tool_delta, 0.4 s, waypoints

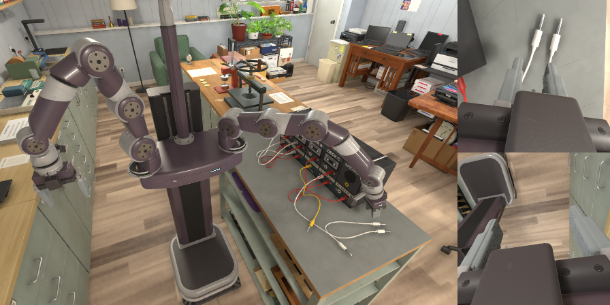R -523 586 518, 0 100 0, -92 0 -39, 94. L 589 789 618, 37 93 5, 9 1 -100, 30. Base. Camera 889, 0 62 79, 100 0 0

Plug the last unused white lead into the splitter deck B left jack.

R500500500 L514496534496492507500 B500500500
